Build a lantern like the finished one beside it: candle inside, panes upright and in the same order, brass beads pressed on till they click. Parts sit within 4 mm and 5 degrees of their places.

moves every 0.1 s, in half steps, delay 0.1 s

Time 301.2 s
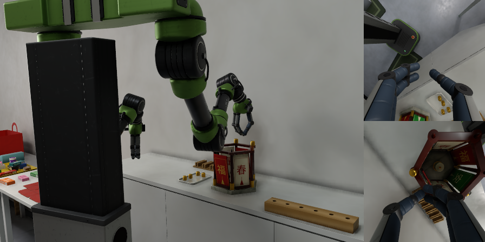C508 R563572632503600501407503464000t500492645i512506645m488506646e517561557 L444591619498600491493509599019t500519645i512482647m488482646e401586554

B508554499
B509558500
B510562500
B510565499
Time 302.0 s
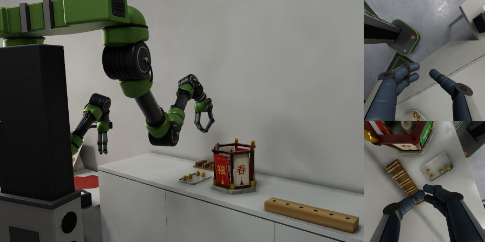C508 R520572661503600501407503464000t500492645i512506645m488506646e472562587 L400591649498600491493509599019t500519645i512482647m488482646e357586584

B510565499
B510563499
B510560500
B509556500
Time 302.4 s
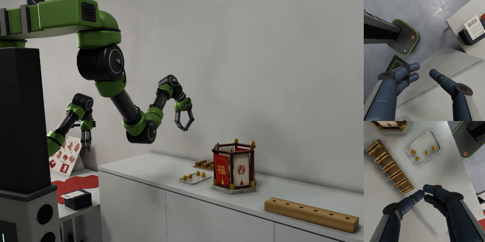C508 R496572677503600501407503464000t500492645i512506645m488506646e449562603 L377591665499600491493509599019t500519645i512482647m488482646e334586600

B508552500
B507546499
B506540499
B505534500
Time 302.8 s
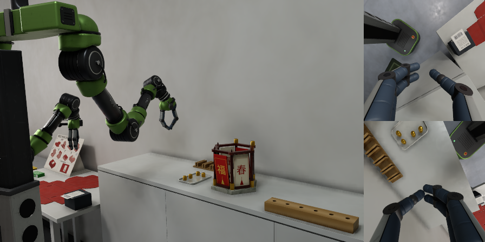C508 R478572689503600501407503465000t500492645i512506645m488506646e432562614 L358591677499600491493509599019t500519645i512482647m488482646e317586611

B504527500
B503520500
B502512500
hold
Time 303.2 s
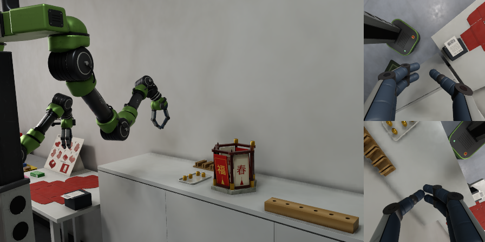C508 R469572695503600501407503465000t500492645i512506645m488506646e425562619 L349591683499600491493509599019t500519645i512482647m488482646e309586617

hold
hold
hold
hold
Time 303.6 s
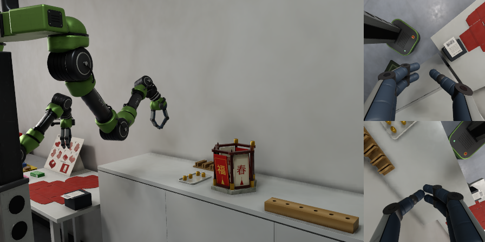C508 R470572695503600501406503465000t500492645i512506645m488506646e425562619 L350591683498600491493509599019t500519645i512482647m488482646e309586617

hold
Rt500494501i500507501m500507501
Rt500486501i500513501m500513501
Rt500481501i500522501m500518501
